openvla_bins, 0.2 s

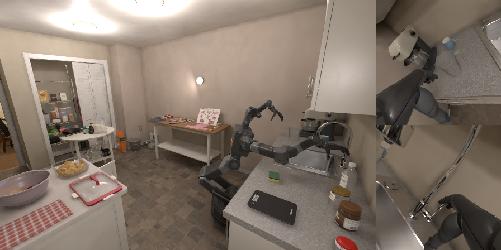R 1128 236 1227, 48 87 13, 85 -43 -29, 96, tips 15 -12 123, 22 106 124, 3 111 124, -13 107 122, -28 104 102. L 1057 -58 1928, 2 97 25, -97 -4 22, 96, tips 15 12 123, 21 -106 124, 4 -106 125, -13 -107 122, -28 -104 102. Base. Camera 763, -2 -97 -25

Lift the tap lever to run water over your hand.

125 127 130 128 128 128 255 128 128 128 128 127 128 128 126 128 128 128 128 128 128 128 128 128 128 128 128 128 255 128 128 128 128 128 128 128 128 128 128 128 128 128 128 128 128 128 128
